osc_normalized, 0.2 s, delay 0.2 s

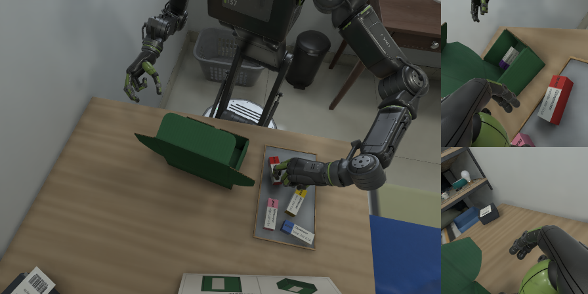R 439 -164 181, 55 69 -47, 78 -63 -1, 57, tips 15 11 124, 23 82 126, 6 83 125, -10 41 66, -22 39 60. L 457 347 106, 18 -11 -98, 2 99 -11, 55, tips 15 -12 125, 24 -82 126, 7 -82 126, -10 -40 66, -22 -39 59. Base. Camera 778 271 798, -41 -20 -89, -48 88 2

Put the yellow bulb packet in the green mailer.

[0.006, 0.004, 0.001, 0.000, 0.000, 0.000, -0.18, 0.000, 0.000, 0.000, 0.000, 0.000, 0.000, 0.000, 0.000, 0.000, 0.000, 0.000, 0.000, 0.000, 0.000, 0.000, 0.022, 0.081, -0.019, 0.000, -0.001, -0.011, -0.18, 0.000, 0.000, 0.000, 0.000, 0.000, 0.000, 0.000, 0.000, 0.000, 0.000, 0.000, 0.000, 0.000, 0.000, 0.000, 0.000, 0.000, 0.000]
